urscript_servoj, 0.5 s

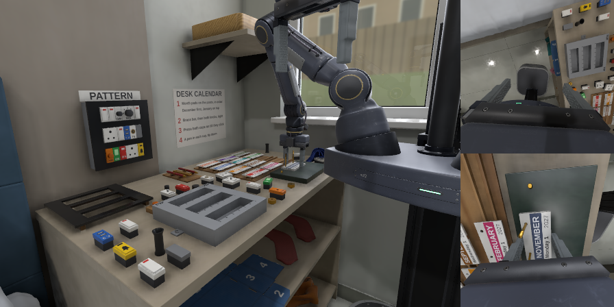R joints 61 32 -50 129 77 29 -10, 2 -473 819, 0 0 -100, -32 95 0, 57. L joints -42 36 -5 73 -13 84 41, 444 -34 1147, 0 0 -100, 0 -100 0, 110. Torso joints 552. Base. Camera 777 249 1093, -53 -82 -21, -84 54 -3
servoj([1.0612, 0.5663, -0.8647, 2.2434, 1.3385, 0.5002, -0.1666]) # right
rq_move(123) # right
servoj([-0.7362, 0.6325, -0.0886, 1.2723, -0.2235, 1.4614, 0.7086]) # left
rq_move(0) # left
set_torso([0.552])
set_base([0.000, 0.000, 0.0000])

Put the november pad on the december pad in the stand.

servoj([1.0568, 0.5629, -0.8701, 2.2436, 1.3295, 0.5016, -0.1587]) # right
rq_move(84) # right
set_base([0.000, 0.000, 0.0003])
